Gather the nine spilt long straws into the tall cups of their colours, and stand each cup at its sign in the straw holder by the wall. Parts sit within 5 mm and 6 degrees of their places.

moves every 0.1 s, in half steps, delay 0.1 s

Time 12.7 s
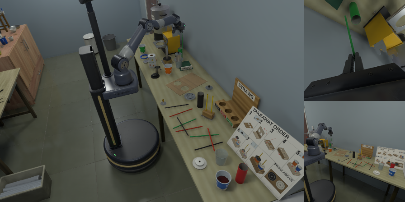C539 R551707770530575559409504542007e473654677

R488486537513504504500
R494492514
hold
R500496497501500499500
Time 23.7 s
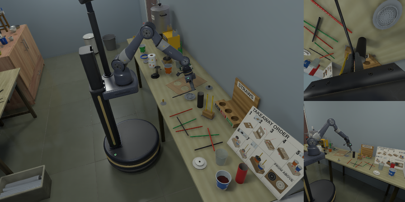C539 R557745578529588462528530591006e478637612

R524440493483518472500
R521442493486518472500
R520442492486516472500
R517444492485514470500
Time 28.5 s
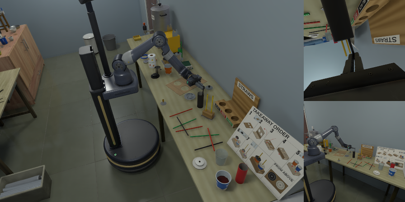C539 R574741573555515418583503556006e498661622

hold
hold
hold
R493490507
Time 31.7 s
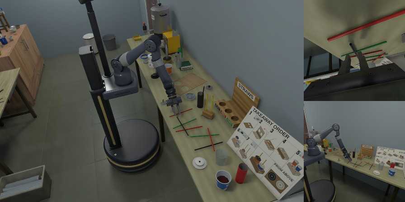C539 R523779541522572435595499531024e488657590

R500524494
R500516497
R499506499
hold
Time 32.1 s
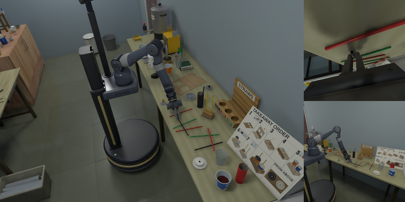C539 R523784540522572434595499531011e490661588

hold
hold
R499500501500500500497
hold
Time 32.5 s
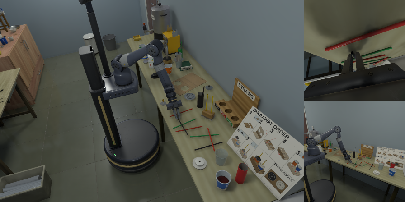C539 R523784540522572434595499531008e490661588

R500498500
hold
R500488500
R499470501
R503450506503502500500
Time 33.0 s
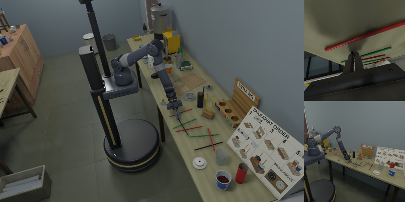C539 R523782540522572434595499531007e489659589

R513440513507508499500
R521440521510514499500
R527444527514518497500
R529450530518518496500
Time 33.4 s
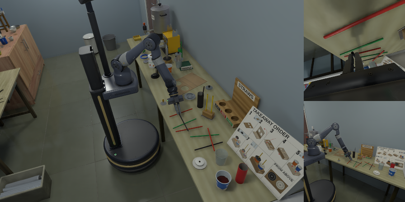C539 R526770543518576437597497523007e484648595

R528452529521516496500
R528452529524516493500
R528452526527516493500
R528450526530516493500
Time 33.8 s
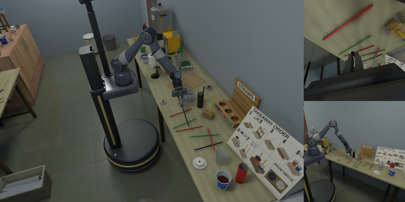C539 R533759550514585449599490510007e479641599

R529448527531516492500
R528450526531516489500
R528450526533514488500
R527450524533512490500
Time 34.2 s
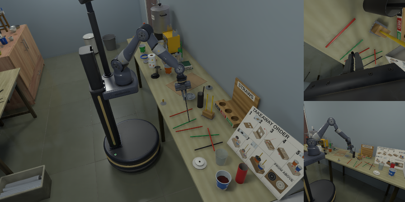C539 R539748556515594468598482495007e473636599

R528450523535514491500
R527452522534514489500
R527450519533512490500
R525450517534512492500
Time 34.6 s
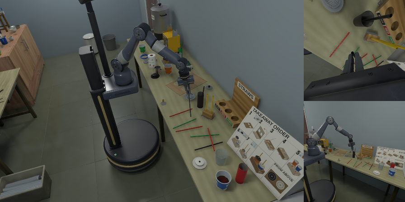C539 R545737561520598491596478481007e470634597

R525452517534512492500
R524454516534512492500
R525452517534512492500
R524454516533512490500
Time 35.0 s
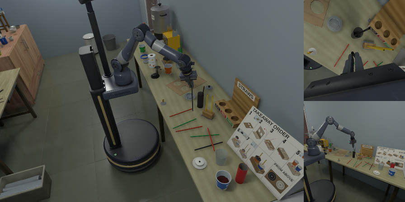C539 R551726564526595515592480467007e470635593

R522454514533510490500
R522454514534510492500
R522458514534510492500
R524460516534510492500
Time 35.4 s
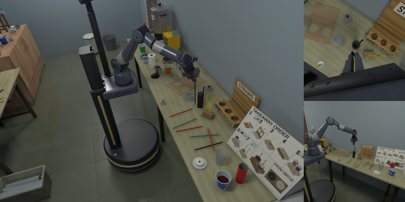C539 R556717568534587536588484455007e470638589

R524462513534512492500
R522466514534510492500
R522470514531510492500
R518478513526508495500
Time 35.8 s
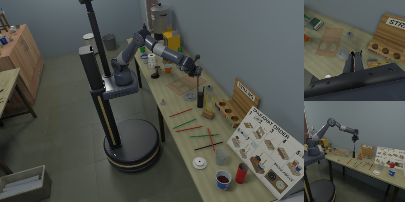C539 R562709571542573554583492445007e472641585

R514484511520506495500
R508492506513504496500
hold
R499498501
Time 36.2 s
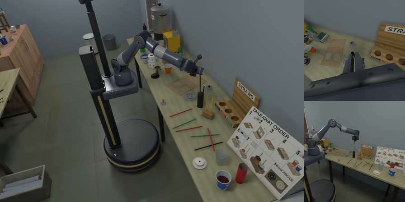C539 R565706572546565561581497441007e473643584

hold
hold
hold
R499516501
R499536501
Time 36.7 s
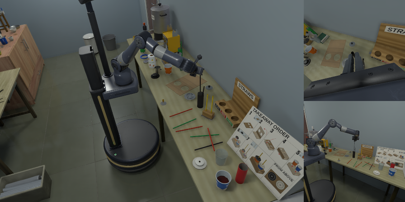C539 R565707573546565561581497441007e473643584

R499556501503500500500
R496564501
R497576500500500500500
R499580501
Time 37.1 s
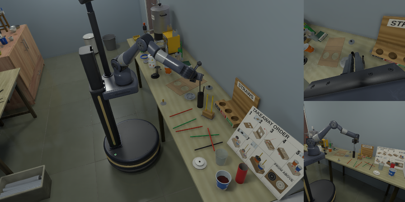C539 R565722573546564562581498441007e476648581

R499576501
R497570500
R497560500
R499548501
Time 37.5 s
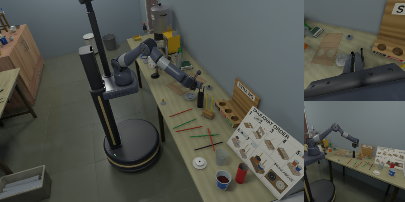C539 R565737572546564562581498442007e480656578

R499532501
R499518501
R497506500
hold
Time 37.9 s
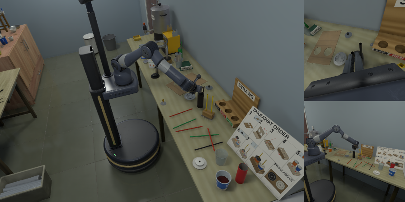C539 R565743572546564562581498441007e481658577

hold
R499498501
R499498501500500500510
hold
hold
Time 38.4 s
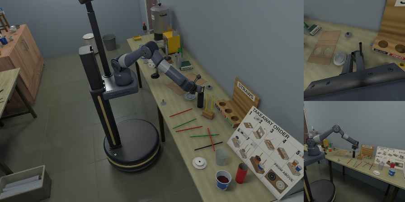C539 R565743572546564562581498441017e481658577

hold
R497496500
R493480493
R486464483
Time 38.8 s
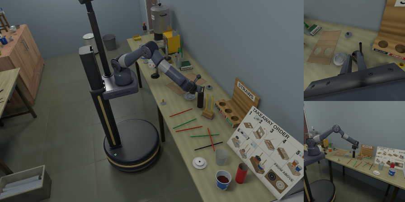C539 R564741572546564561581498441017e481657577

R472458469500504500500
R458466454499508501500
R444496443497512503500
R436532437499516504500
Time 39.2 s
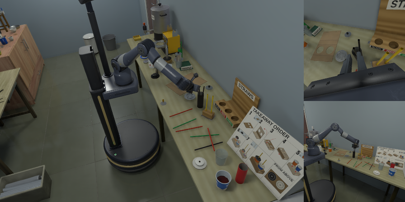C539 R556736562549565558578498437017e474652574

R434550436499518504500
R434556438496518504507
R433558437496520504500
R434560438497520506500
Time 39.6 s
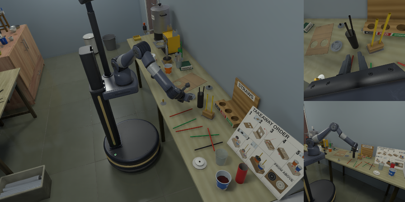C539 R542748547555567549568499426024e467654566

R436560440497520506500
R437560441496520504500
R437558441496520504500
R434560441497518506500
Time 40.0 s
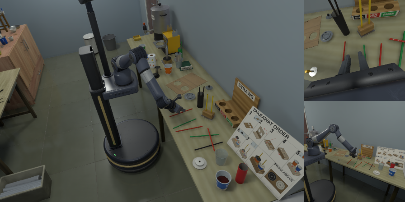C539 R528762533559570539555499417024e461658558

R440554444499518504500
R445550450497518503500
R457540461497514503500
R468528473497510503500
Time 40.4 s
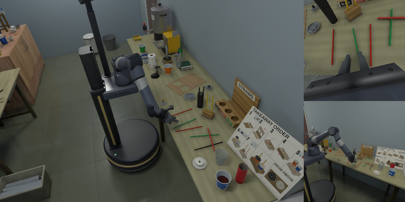C539 R516773522562572531545500411024e455665551

R482516487
R494504497
hold
hold
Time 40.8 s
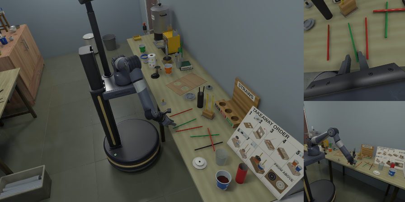C539 R514775520562573529543499410024e454666549

hold
hold
hold
R500498503
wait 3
R503520503
R507540504
R508544506
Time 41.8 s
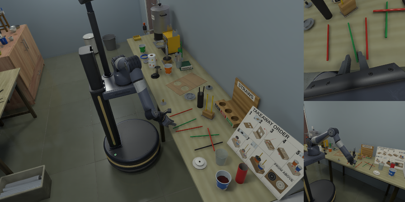C539 R514778520562573529543499410024e455669548

R508536506499500501487
R504524504
R503516503
R501506501
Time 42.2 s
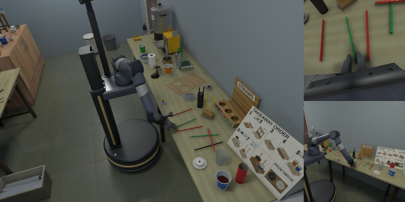C539 R516785521562573528543499410011e457674547

hold
hold
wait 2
R499500501500500500497
hold
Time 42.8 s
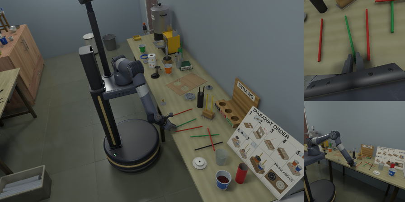C539 R516786521562573528543499410011e457674547

hold
hold
R500486503
R501466504499498499500
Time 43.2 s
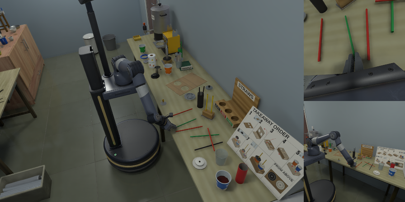C539 R516785521562573528543499410007e457673548

R504452518496494496500
R509448541490484490500
R513450560486476486500
R518454570483474486500
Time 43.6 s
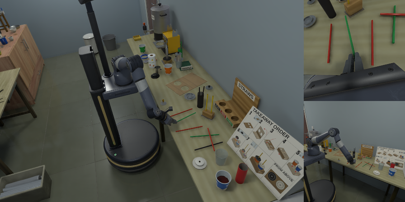C539 R518774529563571530552490415007e457663552

R519458577482472484500
R516462577482470484500
R517462578480470483500
R519462579480472483500
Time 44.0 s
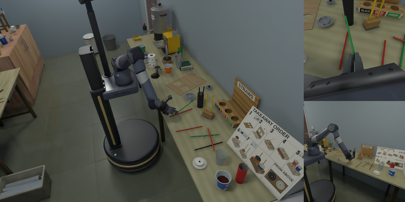C539 R522766546565568534566471431007e460653561

R517462581482472484500
R519460582483470483500
R519460582483470483500
R519460585482472484500
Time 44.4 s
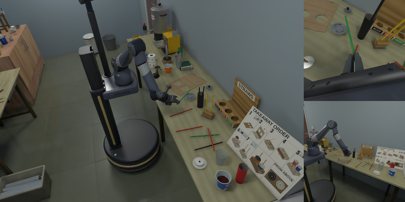C539 R526757564565565539575454452007e463645570

R519460585483472486500
R520460587482470484500
R520460587483470483500
R520460587483472483500
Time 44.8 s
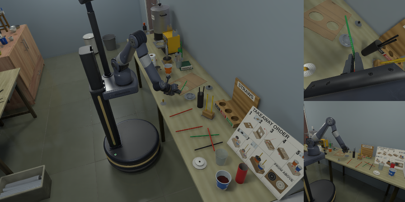C539 R531749583564563544576439476007e465637582

R519460588483472483500
R519460591483472483500
R519460591483472483500
R517460592482472481500
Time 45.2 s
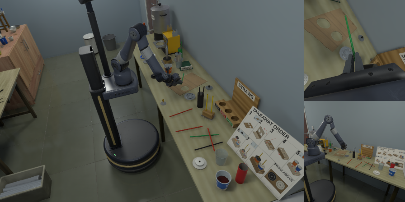C539 R535740603562561549570428501007e465631595

R516462591482472481500
R516462591485470481500
R516462591485470481500
R514462592485472481500
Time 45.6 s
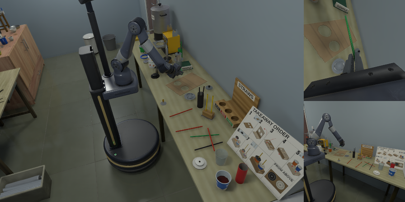C539 R539732624559559555556421525007e463626607

R513462593485472481500
R513464593483472480500
R513464593483472480500
R513464593485472481500
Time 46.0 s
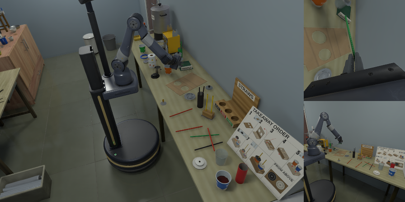C539 R542724645556558560536419546007e460623617

R512464595485472481500
R510464596485472481500
R510464596485472481500
R509466595485472481500
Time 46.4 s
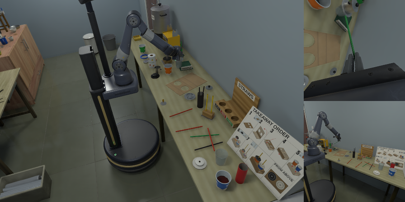C539 R545716667551558564513422561007e457621626

R506464598486470480500
R504466599485470479500
R506470598486472480500
R506470598488472479500
